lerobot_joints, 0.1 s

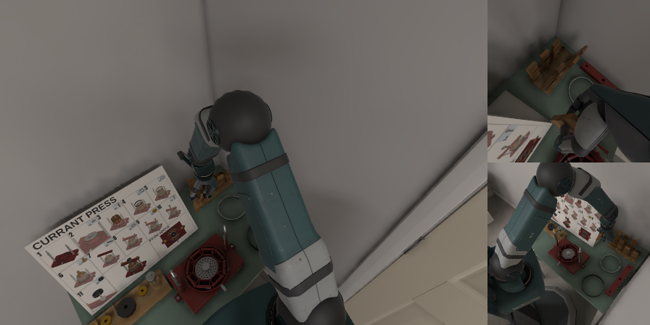R joints -8 38 107 34 81, 539 106 152, -16 58 -80, 26 -76 -60, 9, tips 18 26 106, 19 55 108, 6 44 66. Torso joints 702. Base. Camera 14 143 875, 64 -26 -72, -38 -93 0
{"j1.pos": -8.3, "j2.pos": 37.5, "j3.pos": 106.7, "j4.pos": 34.4, "j5.pos": 80.7, "grip.pos": 9, "thumb_x.pos": 17.6, "thumb_y.pos": 25.9, "thumb_z.pos": 106.3, "index_x.pos": 19.1, "index_y.pos": 55.2, "index_z.pos": 107.8, "middle_x.pos": 6.5, "middle_y.pos": 44.5, "middle_z.pos": 66.4, "t1.pos": 702.1, "forward.pos": 0.0, "left.pos": 0.0, "turn_left.pos": 0.0}

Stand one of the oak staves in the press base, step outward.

{"j1.pos": -13.0, "j2.pos": 34.8, "j3.pos": 115.2, "j4.pos": 31.5, "j5.pos": 98.4, "grip.pos": 7, "thumb_x.pos": 17.1, "thumb_y.pos": 27.8, "thumb_z.pos": 105.5, "index_x.pos": 19.4, "index_y.pos": 52.9, "index_z.pos": 106.7, "middle_x.pos": 6.5, "middle_y.pos": 44.1, "middle_z.pos": 65.8, "t1.pos": 702.1, "forward.pos": 0.1, "left.pos": 0.0, "turn_left.pos": 0.0}
